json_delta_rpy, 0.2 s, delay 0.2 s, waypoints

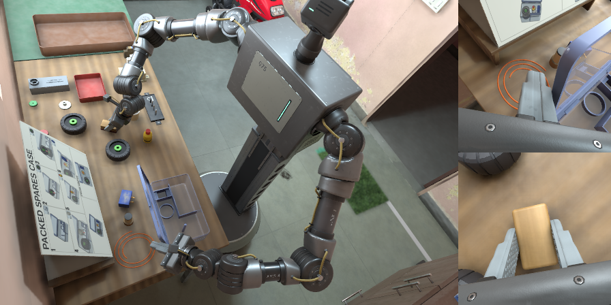R 477 -447 25, 37 -34 -87, -67 -74 1, 39. L 587 157 172, 40 -71 -58, -87 -49 0, 0. Base. Camera 761 367 1169, -49 -32 -81, -78 57 26

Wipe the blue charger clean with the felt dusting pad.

{"right": {"position": {"x": 0.3, "y": 0.1, "z": 60.0}, "grip": 0.26}, "left": {"position": {"x": 0.1, "y": 0.3, "z": -0.8}, "rotation": {"roll": 0.0, "pitch": 0.0, "yaw": 0.5}}}
